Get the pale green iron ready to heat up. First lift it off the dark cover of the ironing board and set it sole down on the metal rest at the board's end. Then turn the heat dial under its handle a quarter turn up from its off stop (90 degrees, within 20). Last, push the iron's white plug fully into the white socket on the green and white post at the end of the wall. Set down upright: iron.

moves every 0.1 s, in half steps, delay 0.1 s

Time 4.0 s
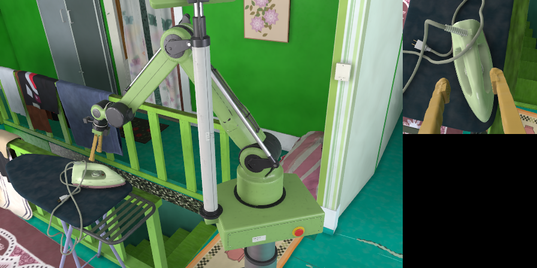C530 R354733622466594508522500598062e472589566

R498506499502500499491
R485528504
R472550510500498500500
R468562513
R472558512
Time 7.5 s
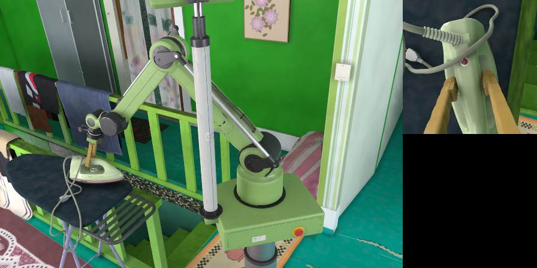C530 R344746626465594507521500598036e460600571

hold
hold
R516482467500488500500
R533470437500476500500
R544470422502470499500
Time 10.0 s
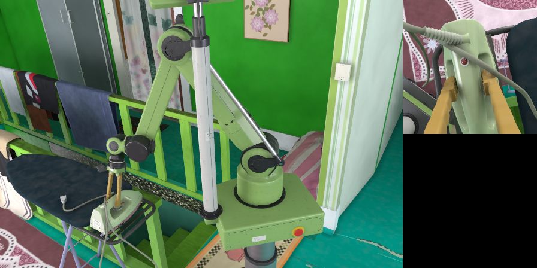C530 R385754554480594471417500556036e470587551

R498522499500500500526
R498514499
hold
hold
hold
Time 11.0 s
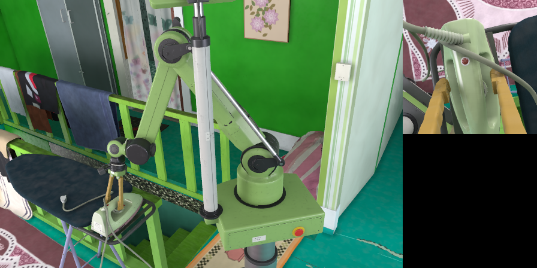C530 R386757554480594471417500556062e467589552

hold
hold
hold
hold
hold
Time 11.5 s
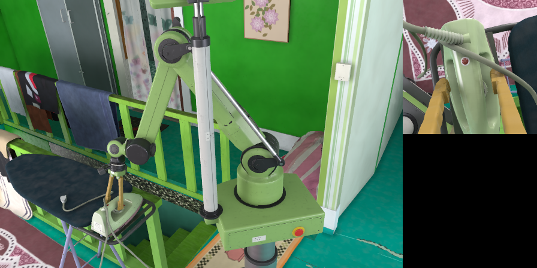C530 R386757554480594471417500556062e467589552

hold
hold
hold
hold
hold
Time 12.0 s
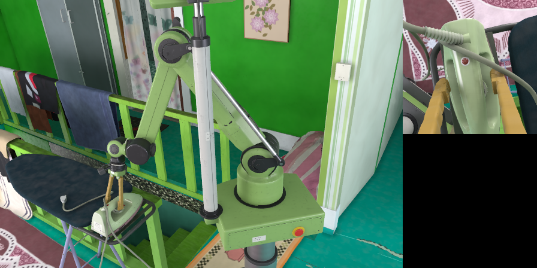C530 R386757554480594471417500556062e467589552

hold
hold
hold
hold
hold
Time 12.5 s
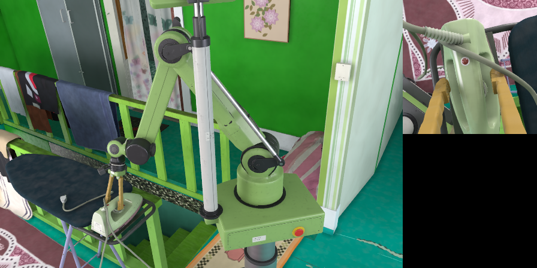C530 R386757554480594471417500556062e467589552

hold
hold
hold
hold
hold
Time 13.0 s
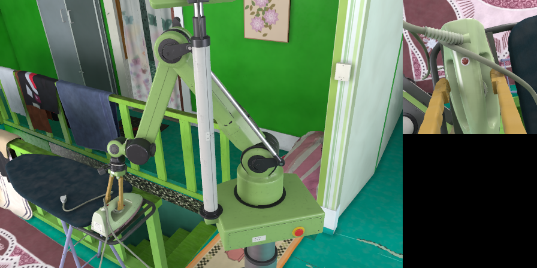C530 R386757554480594471417500556062e467589552

hold
hold
hold
hold
hold
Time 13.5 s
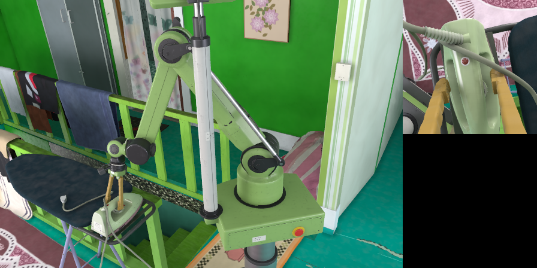C530 R386757554480594471417500556062e467589552

hold
hold
hold
hold
hold
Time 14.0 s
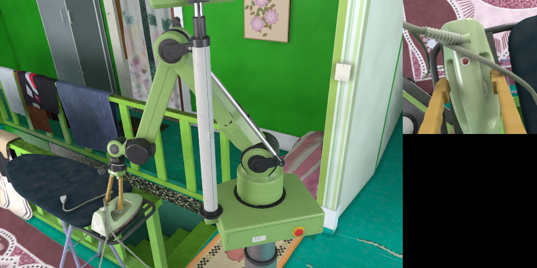C530 R386757554480594471417500556062e467589552

hold
hold
hold
hold
hold
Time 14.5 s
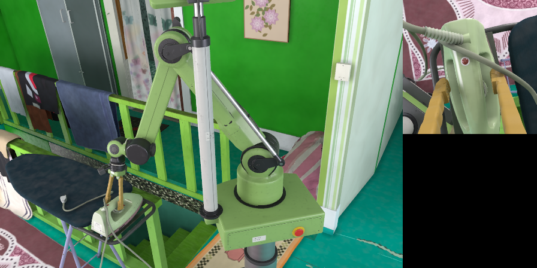C530 R386757554480594471417500556062e467589552

hold
hold
hold
hold
hold
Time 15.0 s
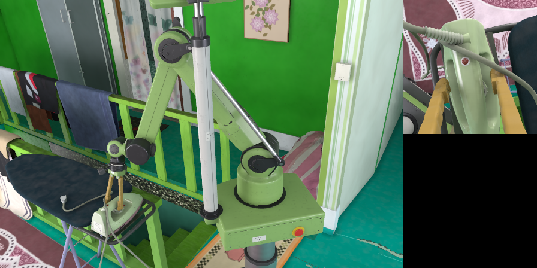C530 R386757554480594471417500556062e467589552

hold
hold
hold
hold
hold
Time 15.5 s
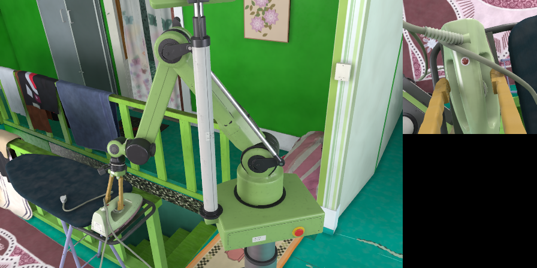C530 R386757554480594471417500556062e467589552

R501506502507506494500
R502512506513514486500
R504514507516520483500
R504514509520522482500
R507514511522520482500
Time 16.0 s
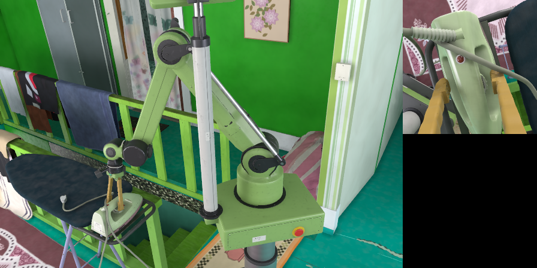C530 R387758556487598482424501565062e466589550

R504516509520520482497
R504518507518524483500
R503518505515526486500
R501520502508524492500
R500518500501518498500
